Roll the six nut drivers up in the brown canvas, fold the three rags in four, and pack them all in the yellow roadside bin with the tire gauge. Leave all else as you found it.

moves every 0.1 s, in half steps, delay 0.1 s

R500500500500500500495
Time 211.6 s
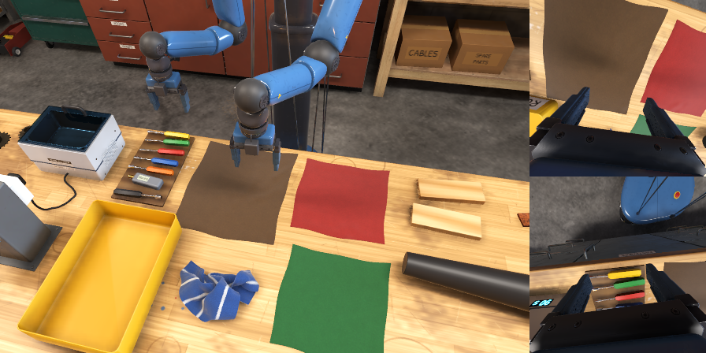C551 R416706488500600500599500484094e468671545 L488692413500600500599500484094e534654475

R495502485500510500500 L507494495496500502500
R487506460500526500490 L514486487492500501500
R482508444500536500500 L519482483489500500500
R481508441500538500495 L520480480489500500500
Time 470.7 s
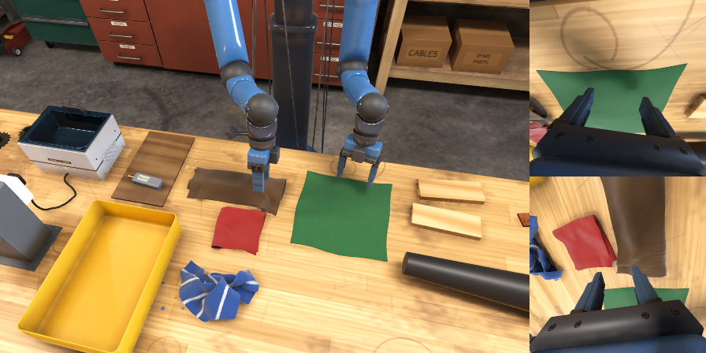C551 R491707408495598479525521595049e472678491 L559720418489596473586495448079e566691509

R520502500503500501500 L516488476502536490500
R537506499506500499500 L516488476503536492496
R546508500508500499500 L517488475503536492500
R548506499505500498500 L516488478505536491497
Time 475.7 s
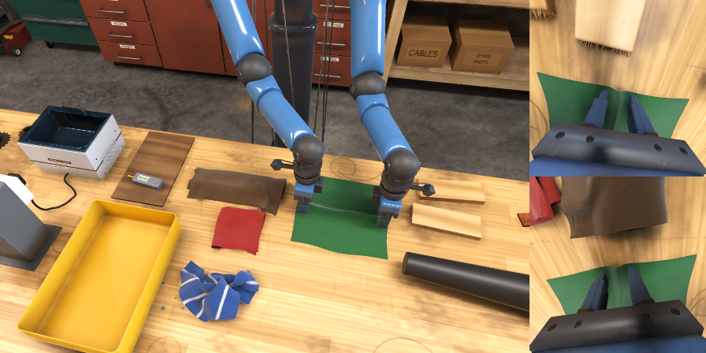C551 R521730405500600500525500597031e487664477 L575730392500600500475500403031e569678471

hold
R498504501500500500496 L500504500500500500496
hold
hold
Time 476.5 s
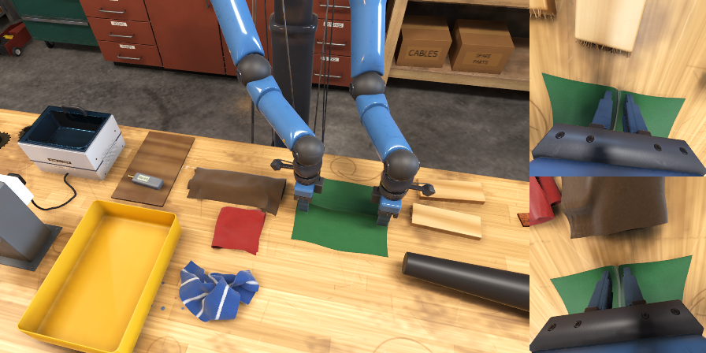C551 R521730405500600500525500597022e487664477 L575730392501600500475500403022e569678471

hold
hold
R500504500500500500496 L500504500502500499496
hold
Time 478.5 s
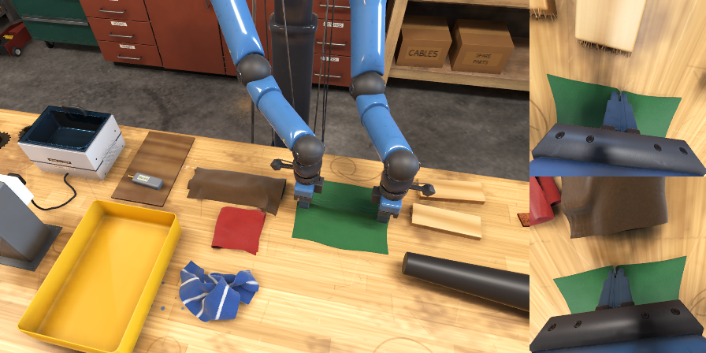C551 R521730405500600499525501597003e487665477 L575730392500600500475500403002e569678471

R499464498493500503500 L499464498493500503500
R499454498492500501500 L499454498493500503500
R497452499492500501500 L499450498492500501500
R498448495488500503500 L498448495487500501500
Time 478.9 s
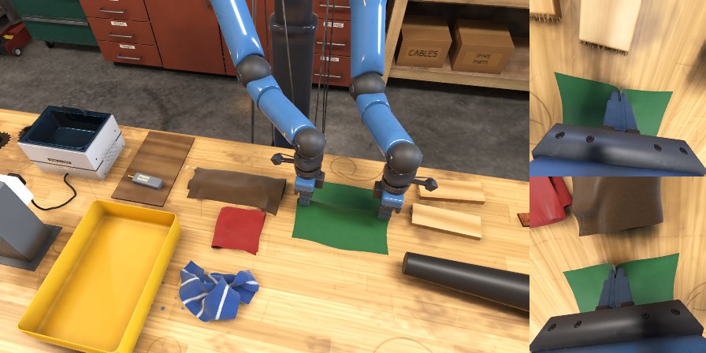C551 R521723405499600494525506597003e486667480 L574723391499600495475495403002e569679473

R498446490485500505500 L498446490484500503500
R497448488483500505500 L499446487483500505500
R496448486483500505500 L498448486483500505500
R495452478485500505500 L495454478485500505500
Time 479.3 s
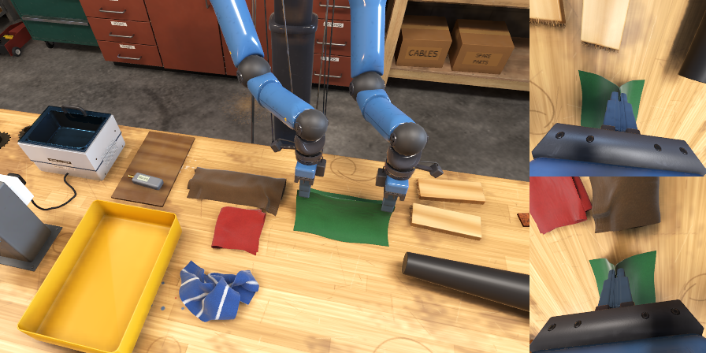C551 R520711403495598483525518595003e487669483 L574711389496598483476483405002e570679474

R493460470486500504500 L491460469486500504500
R491464465488500503500 L491464465488500503500
R489468465490500502500 L491468465490500502500
R492478466494500501500 L492478466494500501500
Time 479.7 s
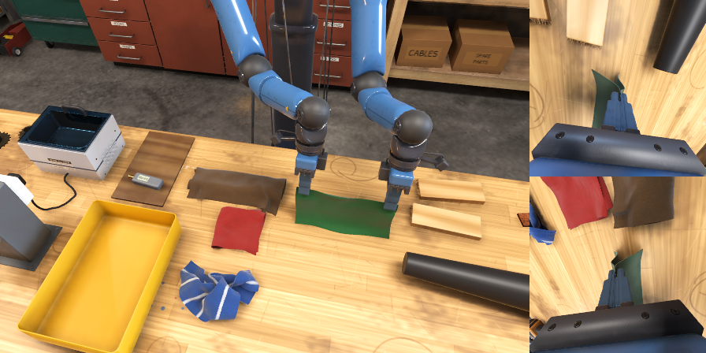C551 R519702396493596473524528593003e488666480 L572702383493596474476473407002e570677470

R493490468 L493488468
R493496468498500501500 L493496468
R492496473 L494498472
R496506491500500500500 L497506493
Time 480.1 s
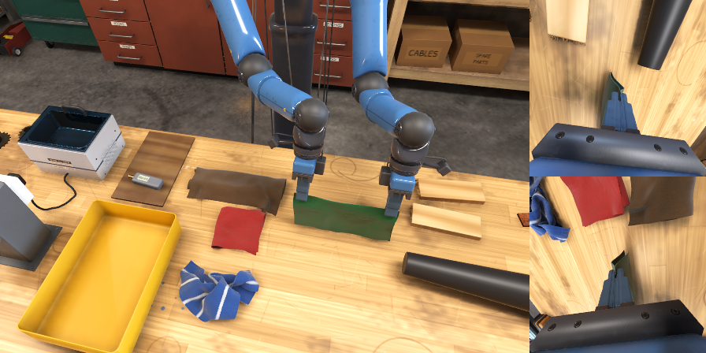C551 R517700389492596471524530592003e488662476 L570700375493596472476472407002e569674465

R503514512 L501512513500500500500
R506518524502500499500 L506518524
R507516525 L507518525
R507522530498500501500 L507522530498500501500
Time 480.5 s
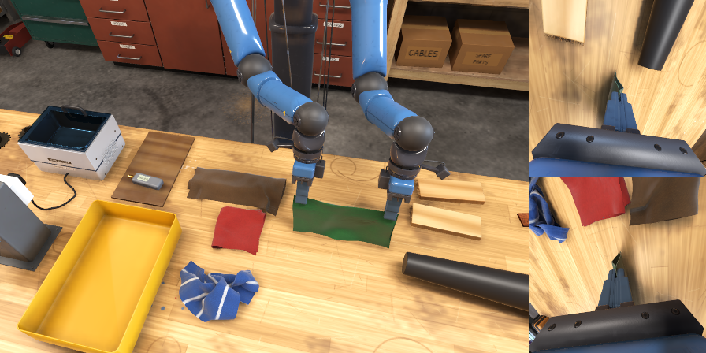C551 R517703391493596472524529593003e487665478 L571703378493596473476472407002e569676469

R507526532495500502500 L507524532494500501500
R508526534492500501500 L508526534492500501500
R508524534490500502500 L508526534490500502500
R507526536488500503500 L509526535490500502500
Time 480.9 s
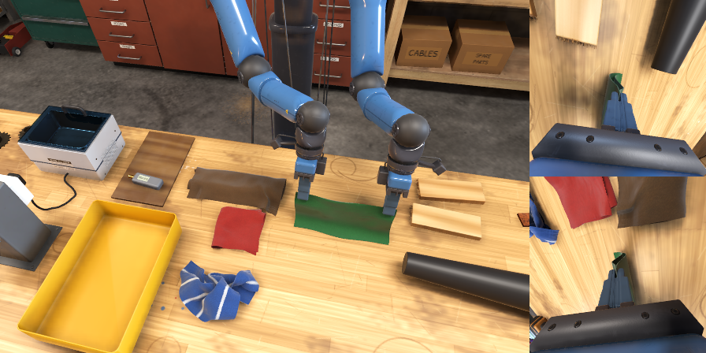C551 R519709398492594468524533591003e486672486 L573709384492595468477467408002e570682479

R508530538488500503500 L510528537490500502500
R511532539488500503500 L509530540488500503500
R509530535490500502500 L507530536490500502500
R505518522 L505518522494500501500
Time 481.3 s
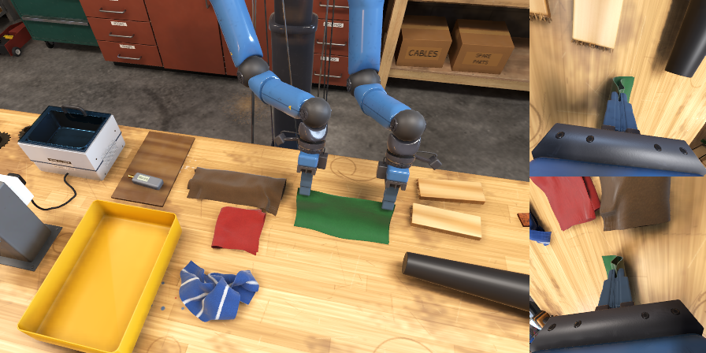C551 R521715406490591460523541588003e485678497 L575715393490592461478460411002e570687492

R501506508498500501500
R500500500 L500502500
hold
hold
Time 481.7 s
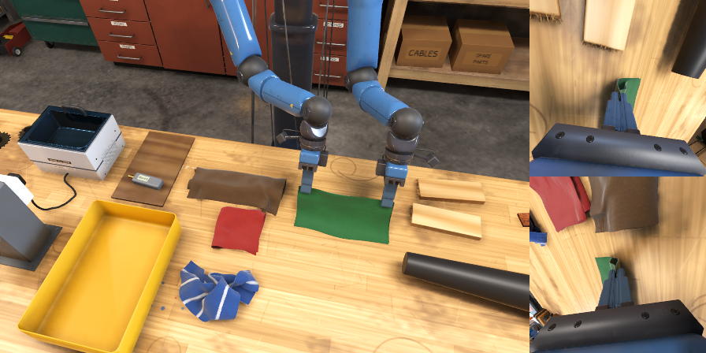C551 R522717408489590459523543588003e484679498 L575717395490591459478458412002e569688494

hold
hold
R502512514494500501500 L504512514495500502500
R506526528490500502500 L508526527491500504500
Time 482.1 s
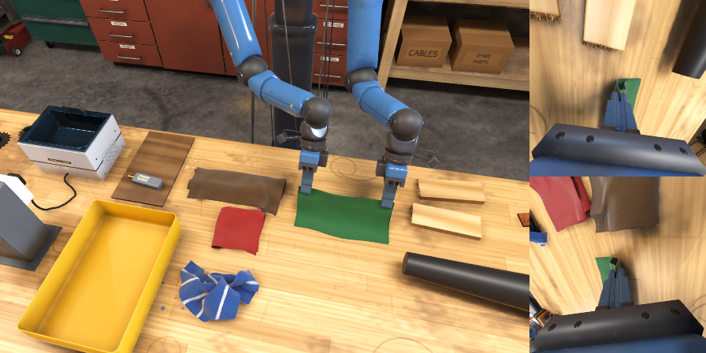C551 R522717408489590458523543587003e484680499 L575717395490591459478458412002e569688496

R509532535488500503500 L509530535488500503500
R508526534488500503500 L509526535487500501500
R507524532490500502500 L507524532490500502500
R506522528492500501500 L505522526492500501500
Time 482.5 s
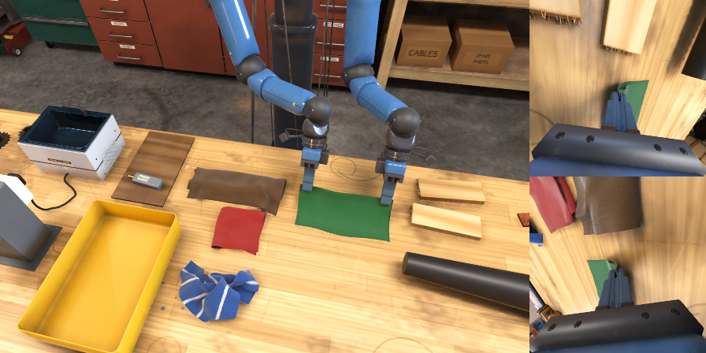C551 R524723416487586451522551583003e482684507 L577723402488587452479450416002e568690508

R504522524495500502500 L504522524494500501500
R506520524495500502500 L506520524494500501500
R507514525 L507512525
R507504525500500500516 L507504525498500501516
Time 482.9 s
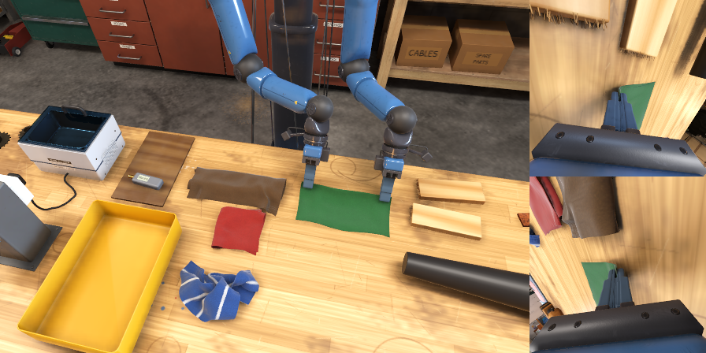C551 R525728421486584447521555581003e480686512 L579728407487584448479446418002e566691516

R503496516500500500500 L503498516
R501492506 L500494504
R500494500 L500494500
hold
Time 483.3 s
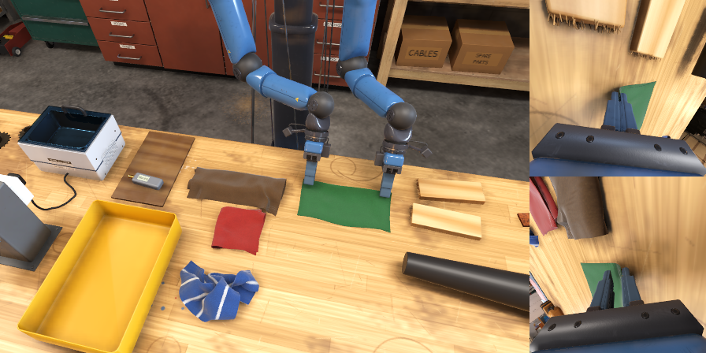C551 R526727424486583447521555581019e480686514 L579727410487584447479446419005e566691517

hold
hold
hold
R501498502 L499500503
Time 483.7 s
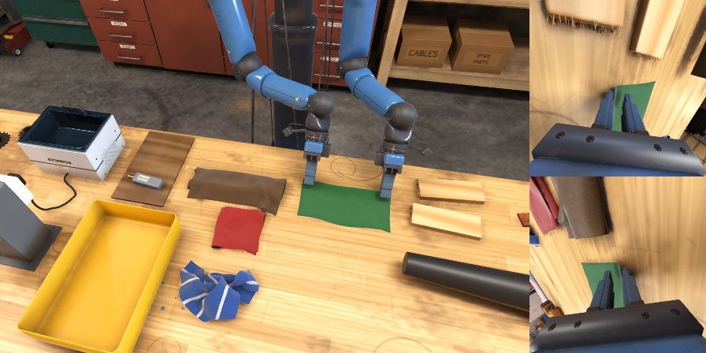C551 R526727424486584447521555581019e480686513 L579727410487584447479446419018e566691517

R503498512 L504498514
R507496525 L507496525
R507496532 L507494532
R507492530502500499506 L507492530502500499506
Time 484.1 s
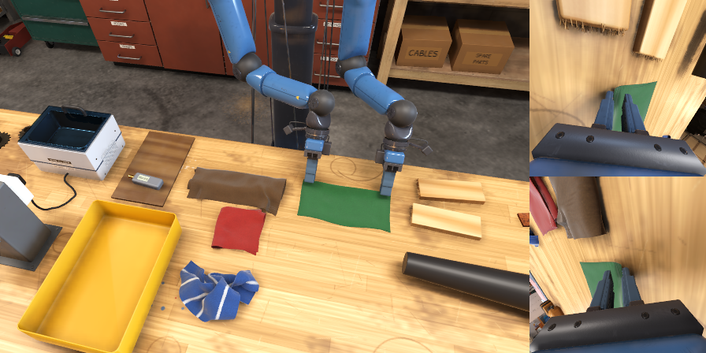C551 R527727427486584447521555581019e479687516 L580727414487584447479446419018e565691521

R504480518512500497500 L504480518512500497500
R501464506524500494512 L500464504524500496512
R499458498530500493500 L501458497530500493500
R500460496528500494500 L501462497527500492500
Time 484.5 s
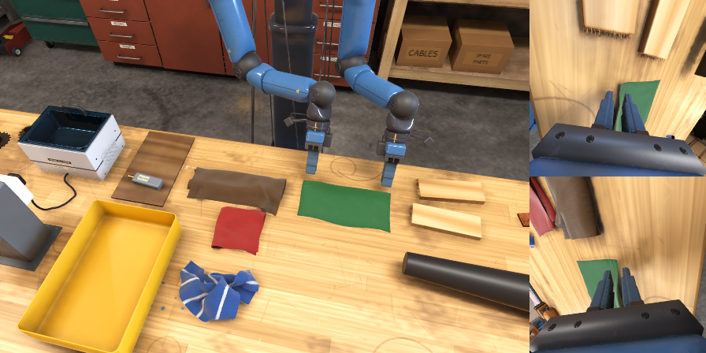C551 R527721431489590457522545587024e481685512 L581721417489590457478456413024e567691514

R501474497517500495500 L499474498518500496500
hold
R500498504
hold
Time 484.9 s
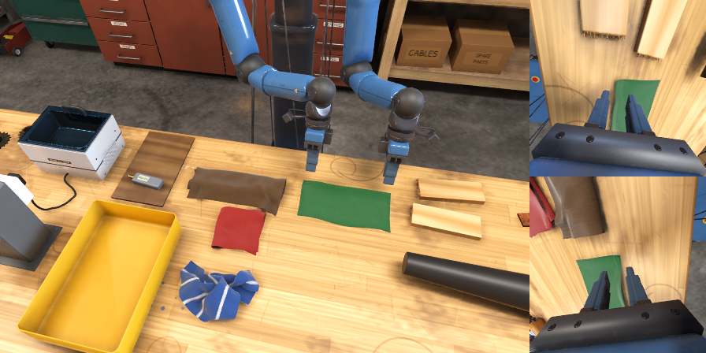C551 R527717430492594467524534591031e482684508 L581717417492594468477466409030e568691508

hold
hold
hold
hold
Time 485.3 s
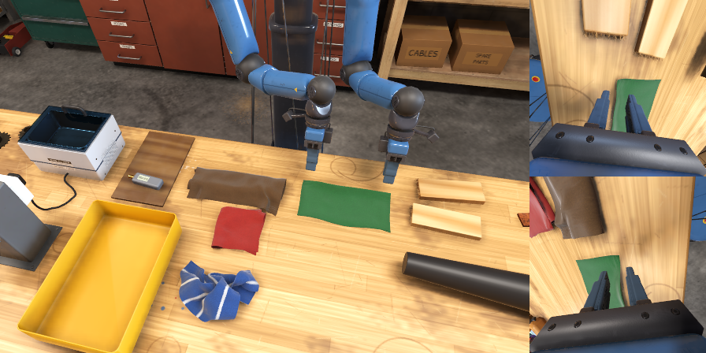C551 R528717431492594466524535591031e482684509 L581717417491594467477466409030e568691509

R467488490498512496500
R436478482497526493504 L498498501500498500503
R423476479495530489500 L489498496500486504500
R423476479495530489506 L479498492502472510507
